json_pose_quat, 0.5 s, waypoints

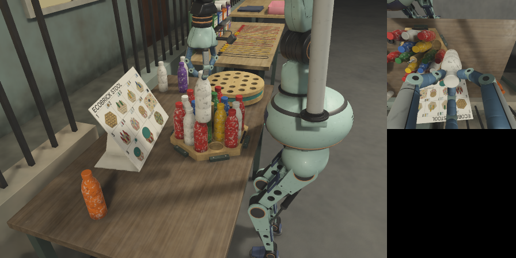R 275 282 379, 1 1 -100, 50 87 1, 24, tips 0 -20 145, 17 10 145, -17 10 145. Base. Camera 6 1114 724, 29 -79 -54, -94 -33 -4
{"arm": {"position": [0.275, 0.282, 0.379], "rotation": [0.004, 0.258, 0.966, 0.005], "gripper": 0.024, "thumb": [0.000, -0.020, 0.145], "index": [0.017, 0.010, 0.145], "middle": [-0.017, 0.010, 0.145]}, "base": [0.000, 0.000, 0.000]}

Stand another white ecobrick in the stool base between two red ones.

{"arm": {"position": [0.261, 0.194, 0.380], "rotation": [0.002, 0.258, 0.966, 0.000], "gripper": 0.009, "thumb": [0.000, -0.006, 0.139], "index": [0.000, 0.000, 0.135], "middle": [0.000, 0.000, 0.135]}}
